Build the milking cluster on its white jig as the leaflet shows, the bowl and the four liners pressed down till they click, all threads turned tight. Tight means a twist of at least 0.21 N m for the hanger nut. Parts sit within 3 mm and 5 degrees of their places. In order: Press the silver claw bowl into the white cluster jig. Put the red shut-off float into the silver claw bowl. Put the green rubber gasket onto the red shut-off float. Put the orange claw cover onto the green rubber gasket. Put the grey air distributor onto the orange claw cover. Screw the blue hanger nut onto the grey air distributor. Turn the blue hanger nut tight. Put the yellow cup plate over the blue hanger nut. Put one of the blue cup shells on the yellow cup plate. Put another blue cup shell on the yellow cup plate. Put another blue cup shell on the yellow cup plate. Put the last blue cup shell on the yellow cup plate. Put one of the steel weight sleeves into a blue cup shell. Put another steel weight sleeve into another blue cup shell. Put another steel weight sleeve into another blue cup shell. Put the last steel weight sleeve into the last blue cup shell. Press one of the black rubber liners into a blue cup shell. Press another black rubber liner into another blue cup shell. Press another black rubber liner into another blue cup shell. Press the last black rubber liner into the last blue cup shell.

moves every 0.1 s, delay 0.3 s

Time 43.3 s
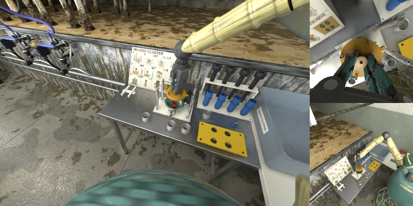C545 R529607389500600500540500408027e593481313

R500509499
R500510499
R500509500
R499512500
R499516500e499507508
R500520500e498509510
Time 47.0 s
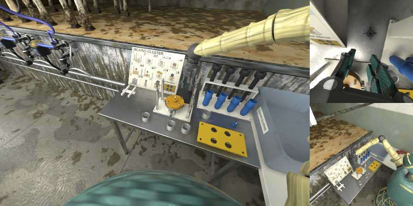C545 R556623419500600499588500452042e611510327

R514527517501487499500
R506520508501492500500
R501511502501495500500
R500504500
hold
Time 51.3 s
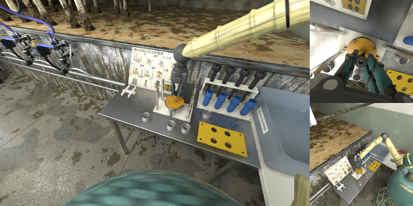C545 R529612389500600500593500463027e604492318

hold
hold
R500504500
R501509500
R501510500e501506504
R500508500
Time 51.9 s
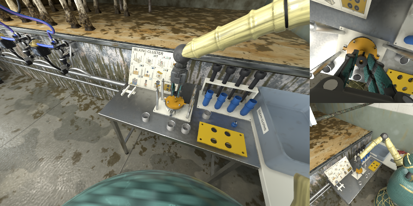C545 R529612389500600500593500463027e604492318

R500509500
R500511500
R499513500
R499513500
hold
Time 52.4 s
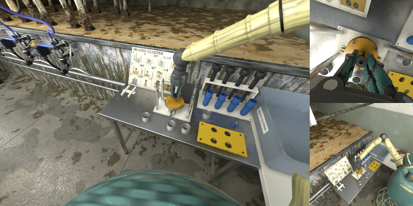C545 R529617389500600500593500463027e603495321

R500502500
hold
hold
R500500500500500500515
hold
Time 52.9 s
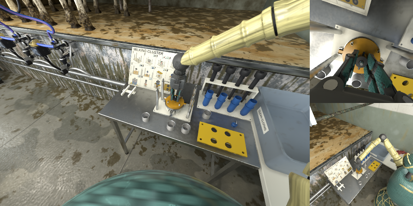C545 R529622389500600500593500463027e603496322

hold
hold
hold
hold
R499489500e503498497
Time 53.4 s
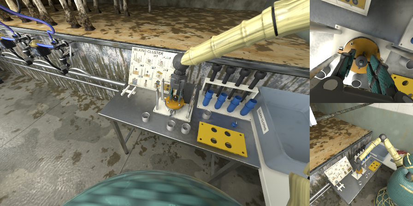C545 R529622389500600500593500463042e603496322

R500477500500499500500e506493491
R501463499500496500500e509489485
R504455497500492500500e514488481
R512452495500488500500e521489476
R522456492500486500500e528492473
R533466487499486500500e535498470
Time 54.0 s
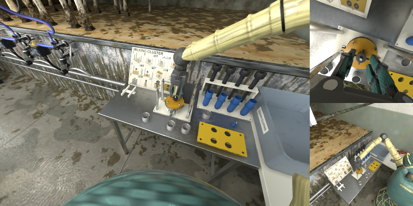C545 R530610389500600500594500467042e607492316

R541476484499486500500e540503469
R546489482500485500500e543509469
R548498481500485500500e543513469
R549505481499485499500e542518470
R549509482499486499500e541521470
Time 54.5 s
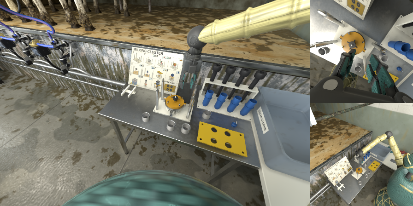C545 R546592382500600500600500492042e626491299

R549513481500486499500e539523470
R548515481500486500500e537524469
R547517481499485500500e535526469
R546518482499485499500e533528469
R546520482500486499500e531530469
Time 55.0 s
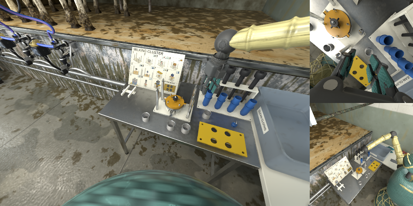C545 R572596372500600500598500520042e648503282

R545521482500486499500e530531468
R543524483500485499500e528533469
R541527484500485500500
R539532485500486500500
R536535486500486499500
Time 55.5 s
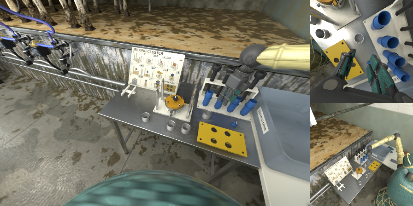C545 R597606362500600500589500545042e665520264

R529539489500486499500e514530483
R520540492500487499500e510526491
R512534495500490499500
R505523498500493499500
R500511499
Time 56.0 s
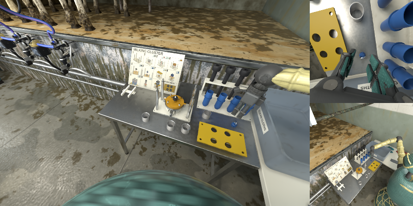C545 R615625354499600500574500567042e674537253

R499504500
R499501500500500500500
hold
hold
hold
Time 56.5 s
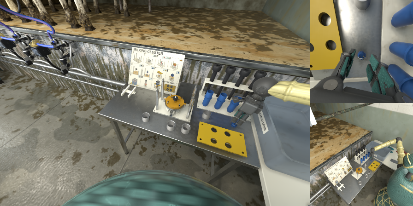C545 R618634354500600500568500573042e674539254

hold
R501506500
R503514500
R502520500
R500522500
R499520500e500506506
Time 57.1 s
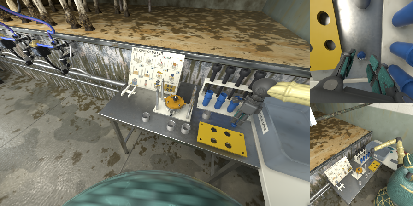C545 R618637353500600500568500573042e674539255

R500515500
R500507499
R499501500
hold
hold
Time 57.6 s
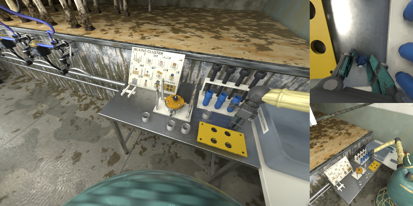C545 R618646353500600500568500573042e674541257

R500500500500500500482
hold
hold
hold
R499497500
